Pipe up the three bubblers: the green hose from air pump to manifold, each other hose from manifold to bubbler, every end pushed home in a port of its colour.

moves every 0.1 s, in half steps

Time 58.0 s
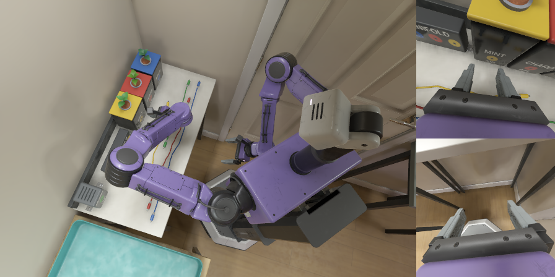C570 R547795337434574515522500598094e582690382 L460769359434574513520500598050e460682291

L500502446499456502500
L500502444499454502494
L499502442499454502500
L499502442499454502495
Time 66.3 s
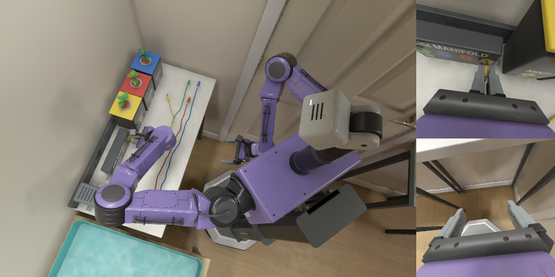C570 R547795336434574515522500598094e582690382 L445772341435573520530500595011e456683266

L483500506
L483500506
L481500505501500502500
L477500508501500504500
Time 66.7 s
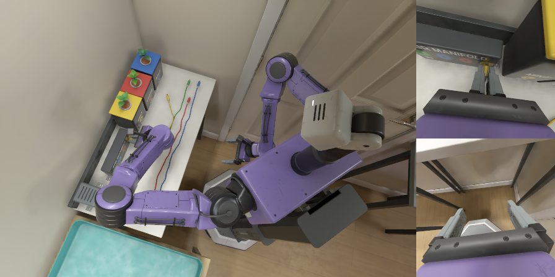C570 R548794336434574515522500598094e582690382 L444772341436574520530500596011e456684266

L479502507
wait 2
L479502507
L477504508
L475504509503500505500
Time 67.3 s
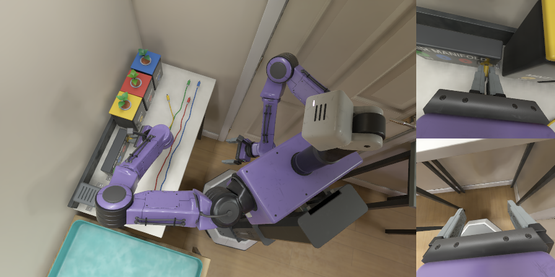C570 R548794336434574515522500598094e582690382 L444772341436574519530501596011e456684266

L473504509
L471504510
L470504510
hold
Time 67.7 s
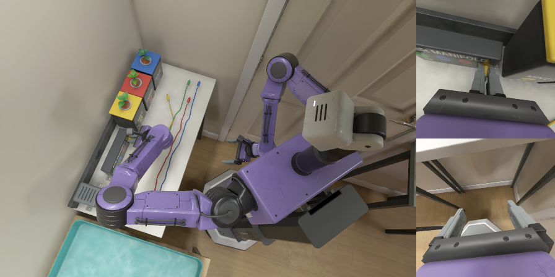C570 R548794336434574515522500598094e582690382 L443772341436574520530500595011e456684265

hold
hold
hold
L483502506
L491500504
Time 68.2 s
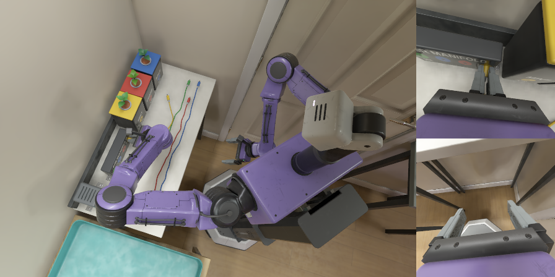C570 R548794336434574515522500598094e582690382 L443772341435574520530500596011e456684266

L497498503
L500498500501500504513
L502498499
hold
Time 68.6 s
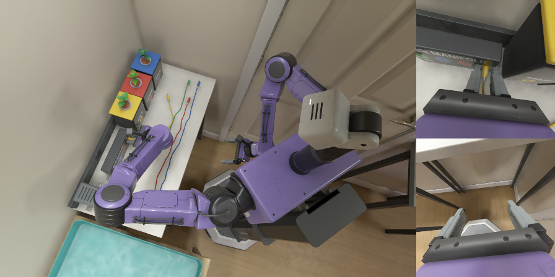C570 R547795337434574515522500598094e582690382 L443772341434573520529500596024e456684266

hold
L502496499
L506484498
L510470497
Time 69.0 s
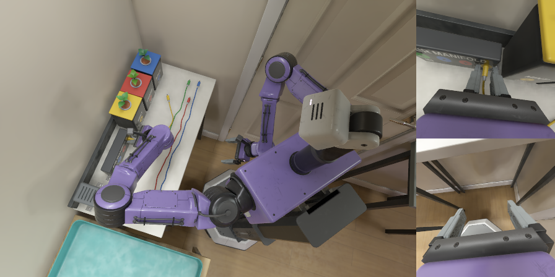C570 R547795337434574515522500598094e582690382 L443771341434573520530500596024e456683266

L519458495
L527454493
L529458492
L525468491
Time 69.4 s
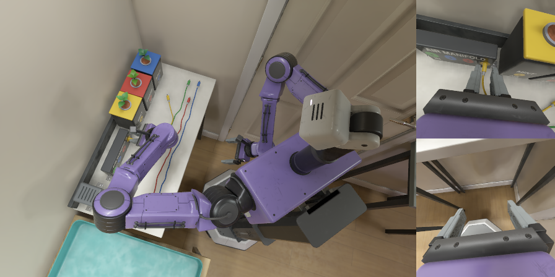C570 R547795336434574515522500598094e582690382 L448763340434572520530500595024e456681262

L513482495
hold
L502498499
hold
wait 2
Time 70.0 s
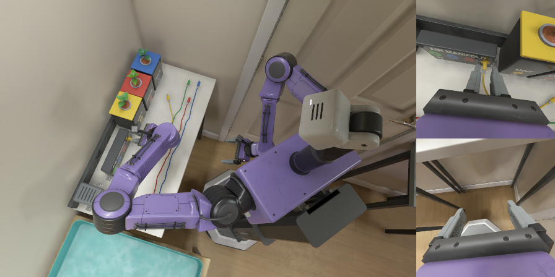C570 R547795337434574515522500598094e582690382 L449761340434572520530500596024e456680261

L504502501500490500500
L511504501500480500500
L517506502500468500500
L523508502499462498500
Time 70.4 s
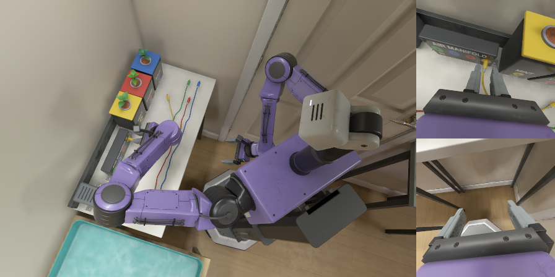C570 R547795336434574515522500598094e582690382 L450762340432572513520500598024e457679268

L527510501499456498500
L527510501501454498500
L527510501501454498500
L529510501499454498500
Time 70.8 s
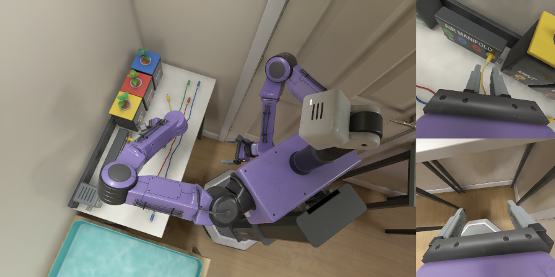C570 R547795337434574515522500598094e582690382 L455764340432573495492499600024e458678281

L529512501499454498500
L532510502499454498503
L530510503501454498500
L532510502501454498500
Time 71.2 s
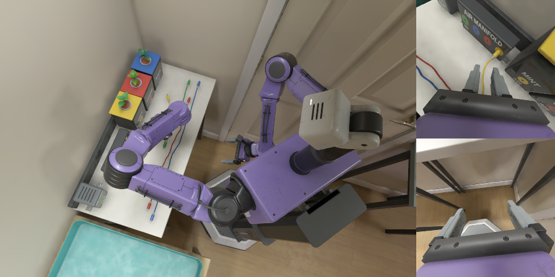C570 R547795337434574515522500598094e582690382 L460766340437574476465500594027e461680291

L531510500501454498500
L531510500499454498500
L532510502501454498500
L532510504501452498500
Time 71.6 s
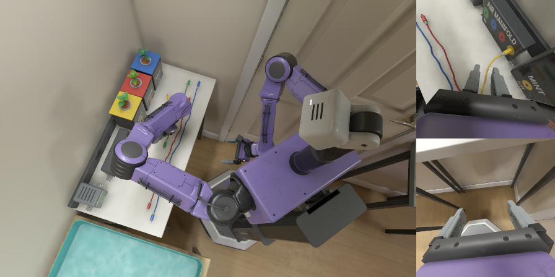C570 R547795337434574515522500598094e582690382 L466767340447575460440500580027e463684297

L532512504502454499500
L532510504502454499500
L534510504502454499500
L534510504501454498500
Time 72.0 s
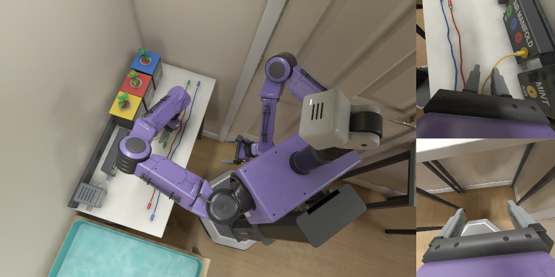C570 R547795337434574515522500598094e582690382 L471769341461576448420499559027e464688302

L534510505501454498500
L531510506501456498500
L526508504502464499500
L519506503500474500500
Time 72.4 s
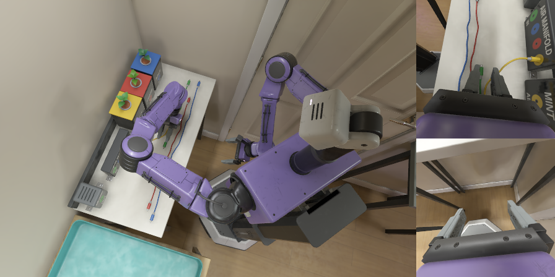C570 R547795337434574515522500598094e582690382 L477771342477576440407500536027e465693304

L511504501500484500500
L506502500
hold
hold
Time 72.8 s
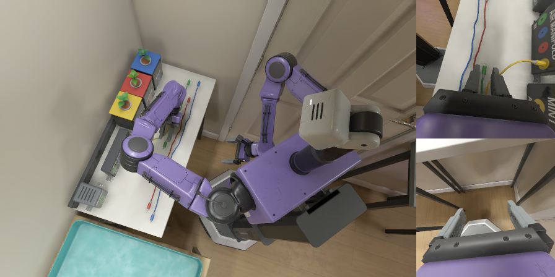C570 R547795337434574515522500598094e582690382 L479772342481576438404500529027e465694304

L498520494500500500494
L497540488500500500492
L496550486
L497544488
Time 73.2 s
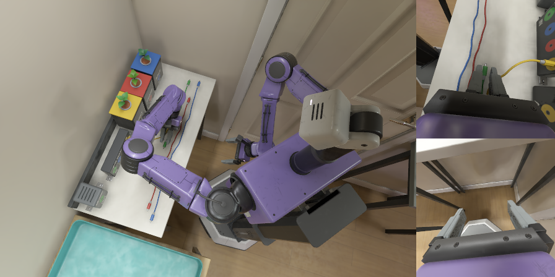C570 R547795337434574515522500598094e582690382 L478778341481576438404500529019e465698303

L498536492
L499528496
L500518500
hold
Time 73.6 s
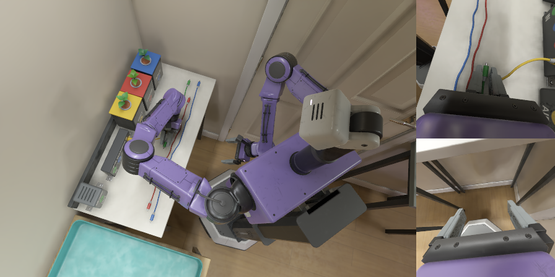C570 R547795336434574515522500598094e582690382 L478782340481576438404500529019e465701304

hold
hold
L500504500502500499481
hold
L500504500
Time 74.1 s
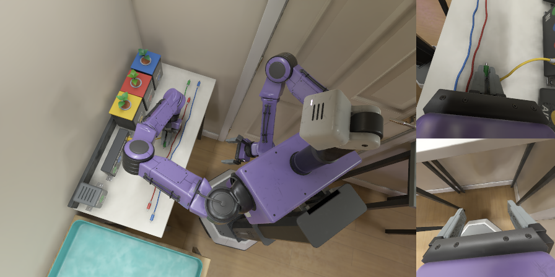C570 R547795336434574515522500598094e582690382 L478782340481576438404500529011e465701303

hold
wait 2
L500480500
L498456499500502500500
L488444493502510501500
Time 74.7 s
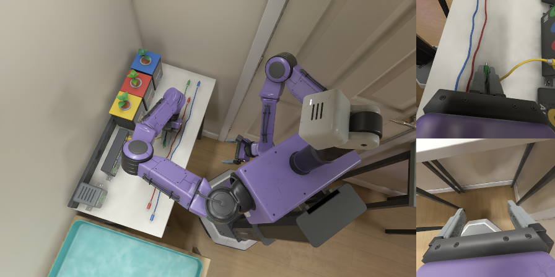C570 R547795337434574515522500598094e582690382 L478779340481577439404500529012e465699303

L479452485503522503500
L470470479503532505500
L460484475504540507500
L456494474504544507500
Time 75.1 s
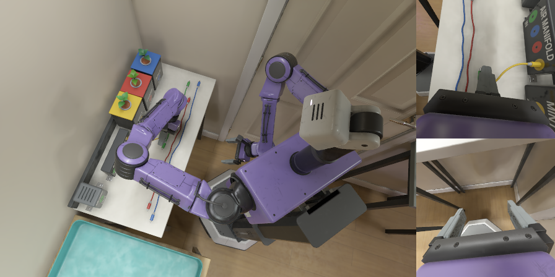C570 R547795336434574515522500598094e582690382 L473773337469578445411496545000e462692298

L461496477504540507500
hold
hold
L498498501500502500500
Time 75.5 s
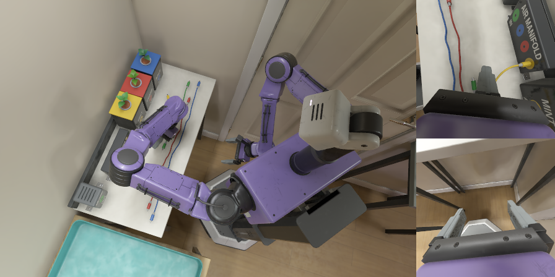C570 R547795336434574515522500598094e582690382 L468772334458578453420493560000e460689293

hold
L500500500
L500500500500500500510
L505500503500496500500
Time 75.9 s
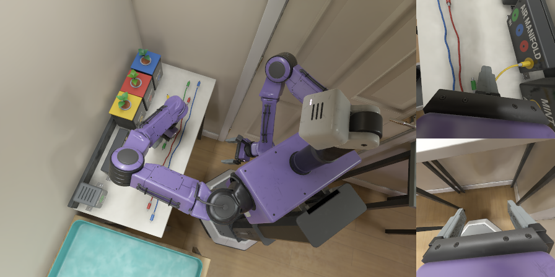C570 R547795337434574515522500598094e582690382 L468772334458578453420493560006e460689293

L512498507498490499520
L522498515497480497500
L532498521495474495500
L535498524495468495500
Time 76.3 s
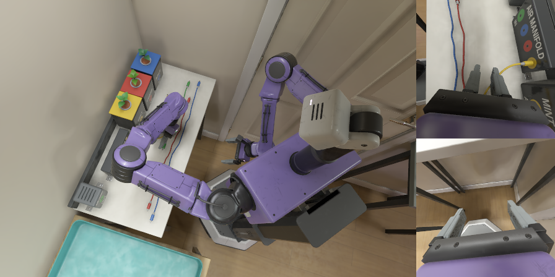C570 R547795336434574515522500598094e582690382 L471772336464577448415495552026e461691296

L537498523494468493500
L533498522497472495500
L527498516497478495500
L517498510499486498500
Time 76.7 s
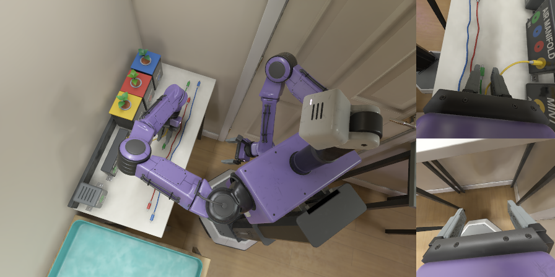C570 R547795337434574515522500598094e582690382 L477772340476577440407500536026e464693302

hold
hold
hold
L498520494499498498495
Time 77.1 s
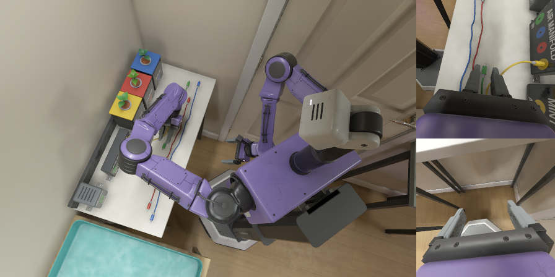C570 R547795336434574515522500598094e582690382 L478772340478577440406500534026e464694302

L497540488499498498493
L494548485
L495544489
L497534495
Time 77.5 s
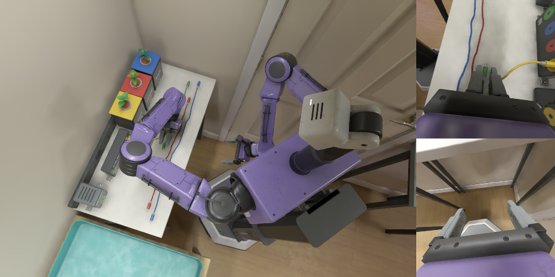C570 R547795337434574515522500598094e582690382 L477779338480577439405501533019e464698302

L499528498
L500518500
hold
L500502500
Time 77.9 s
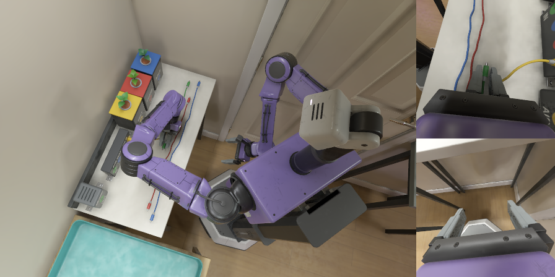C570 R547795337434574515522500598094e582689382 L477782338479577439405500533019e464700302

L500502500500500500500
L500502500500500500481
hold
hold
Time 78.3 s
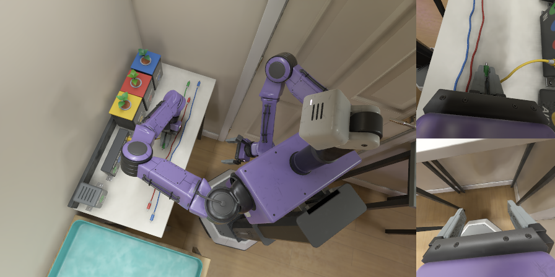C570 R547795336434574515522500598094e582690382 L477782338479577439405500533011e464700302

hold
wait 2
L500478500
L497456497
L479444485506506500500
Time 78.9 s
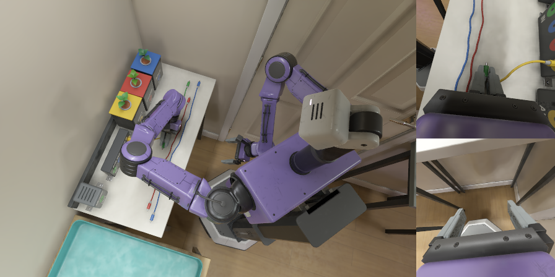C570 R547795337434574515522500598094e582690382 L477779338479577440406500533011e464698301

L459452469515514502500
L438468454524522504500
L424482445528528505500
L416492439526532504500
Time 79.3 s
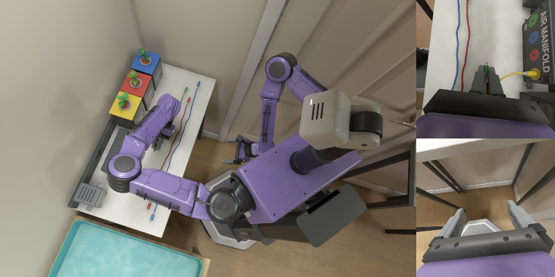C570 R547795337434574514522500598094e582690382 L467773331472583452410494543011e457692286

L416494439523534502500
L418494439521538501500
L422494440516540500500
L429494436512542499500
